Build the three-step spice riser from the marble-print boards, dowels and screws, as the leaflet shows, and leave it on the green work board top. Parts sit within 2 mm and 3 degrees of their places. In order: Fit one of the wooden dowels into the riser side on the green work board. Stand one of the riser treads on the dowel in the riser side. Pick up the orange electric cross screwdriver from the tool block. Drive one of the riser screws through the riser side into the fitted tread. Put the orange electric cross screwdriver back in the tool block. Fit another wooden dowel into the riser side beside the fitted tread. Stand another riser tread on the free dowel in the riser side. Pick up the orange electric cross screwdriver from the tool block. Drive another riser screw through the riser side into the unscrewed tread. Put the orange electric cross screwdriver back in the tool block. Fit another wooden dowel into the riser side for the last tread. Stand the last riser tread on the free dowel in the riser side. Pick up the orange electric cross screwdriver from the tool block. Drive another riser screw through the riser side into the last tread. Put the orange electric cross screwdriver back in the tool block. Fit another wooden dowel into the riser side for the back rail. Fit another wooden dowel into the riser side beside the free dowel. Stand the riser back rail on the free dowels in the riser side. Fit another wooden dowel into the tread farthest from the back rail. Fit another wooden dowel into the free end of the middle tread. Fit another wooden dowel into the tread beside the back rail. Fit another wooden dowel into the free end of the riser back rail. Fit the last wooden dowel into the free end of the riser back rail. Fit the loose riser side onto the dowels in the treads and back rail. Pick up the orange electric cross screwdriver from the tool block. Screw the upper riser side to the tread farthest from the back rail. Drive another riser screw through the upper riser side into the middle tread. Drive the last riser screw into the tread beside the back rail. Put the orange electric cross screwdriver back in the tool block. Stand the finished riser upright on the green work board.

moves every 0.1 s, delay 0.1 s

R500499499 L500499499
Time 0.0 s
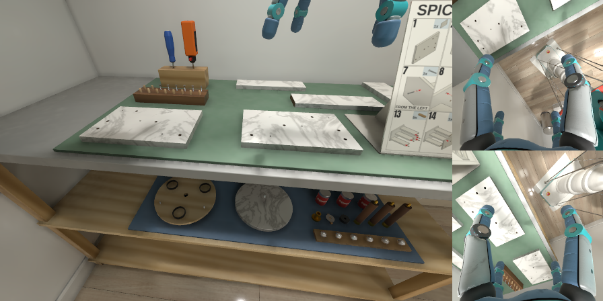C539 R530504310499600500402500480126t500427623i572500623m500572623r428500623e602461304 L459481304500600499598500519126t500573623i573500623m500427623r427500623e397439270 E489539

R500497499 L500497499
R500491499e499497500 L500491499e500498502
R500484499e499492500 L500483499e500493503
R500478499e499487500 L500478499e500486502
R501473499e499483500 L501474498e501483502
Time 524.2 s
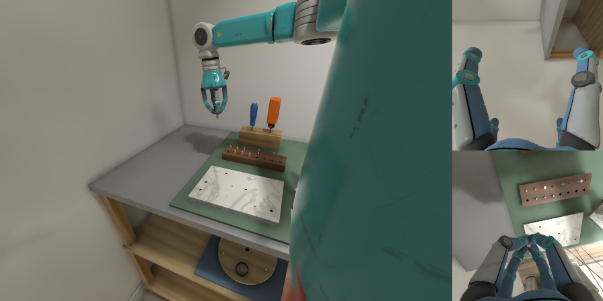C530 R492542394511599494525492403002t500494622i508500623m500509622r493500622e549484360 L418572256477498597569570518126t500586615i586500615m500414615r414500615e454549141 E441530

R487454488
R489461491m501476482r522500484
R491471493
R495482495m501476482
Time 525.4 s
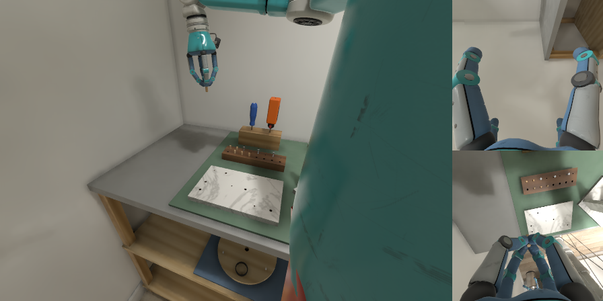C530 R485521388511599494525491403002t500494622i508500623m500509622r493500622e545475360 L418572256477498597570570518126t500586615i586500615m500414615r414500615e455549141 E441530

R505497499i474501481m502476483r522501484 L503497499 B482500462
Ri474501481m502476483r522501484 B476499453
Ri474501481m502476483 B471498443
R501499499t501515490i474501481m502476482r522501484 L501499500 B468498432
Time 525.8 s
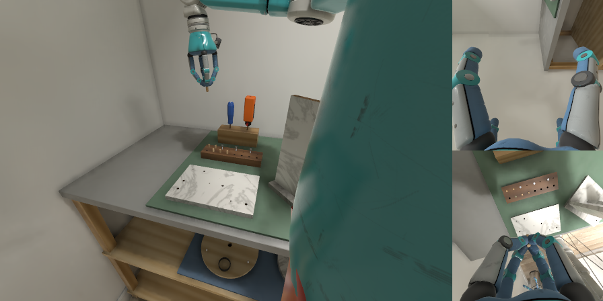C530 R486521388510599494525491403002t500494622i508500623m500509622r493500622e542475362 L418572257477498597569570518126t500586615i586500615m500414615r414500615e454549141 E441530

Ri474501481m502476483r522501485 B464498419
R502499500i474501481m502476483r522501485 L501499501 B461497409
R502498499i474501481m502476483r522501485 B459497402
Rt501515490m502476482r522501484 B458496395
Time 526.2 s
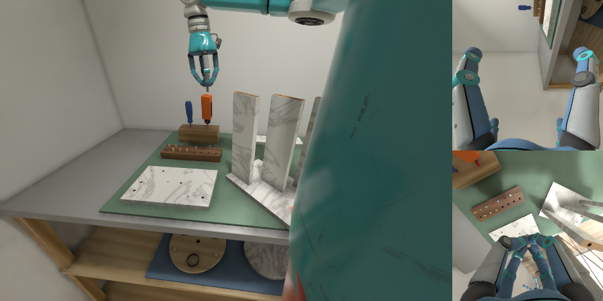C530 R486521389510599494525492403002t500494622i508500623m500509622r493500622e540475362 L418572257477497597569570518126t500586615i586500615m500414615r414500615e454549141 E441530

Rm502476482r522501484 B457496390
R501499500500501500500m502476482r522501484 L500499500500501500500 B458495389
Ri474501480m502476482r522501484 B460493393
R499499500i474501480m502476482r522501484 B462492396
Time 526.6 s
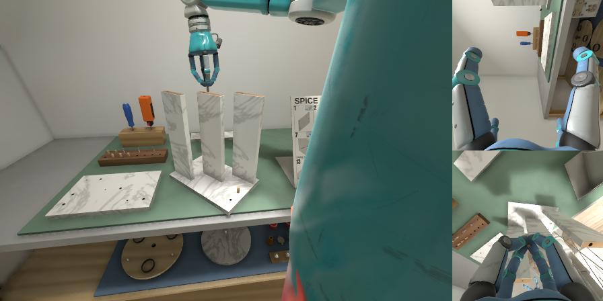C530 R486521389510599494524492403002t500494622i508500623m500509622r493500622e540475363 L418572257478497597569570518126t500586615i586500615m500414615r414500615e453549141 E441530

Ri474501480m502476482r522501484 B464493398
Rt501515491i474501481m502476483r522501485 B466492403
Rt501515491i474501481m502476483r522501485 L500499499 B469490411
Rt501515490i474501480m502476482r522501484 B473489420
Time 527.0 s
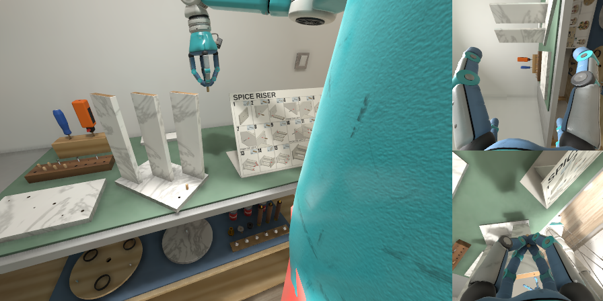C530 R486521389510599494524492403002t500494622i508500623m500509622r493500622e541475362 L418572257478497598569570518126t500586615i586500615m500414615r414500615e453549141 E441530

R498500501t501515490i474501480m502476482r522501484 B478489429
Rt501515490i474501481m502476482r522501484 L499499500 B483488437
Rt501515490i474501481m502476482r522501484 B488488449
R498499500t501515490i474501480m502476482r522501484 L499499499500499500500 B493487465
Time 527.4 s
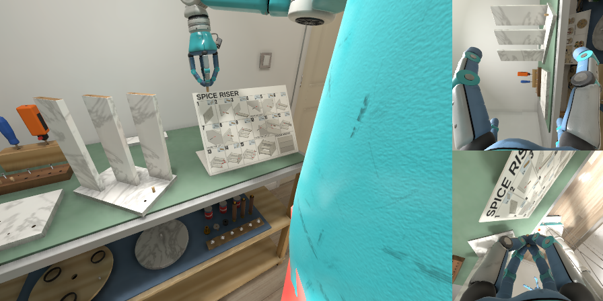C530 R486521389510599494524492403002t500494622i508500623m500509622r493500622e543475361 L418572257478497598569570518126t500586615i586500615m500414615r414500615e454549141 E441530

R498500500500499499500t501515490i474501480m502476482r522501484
R497500500t501515490i474501480m502476482r522501484
R497499499t501515490i474501480m502476482r522501484 L499499498
Rt501515490i474501480m502476482r522501484
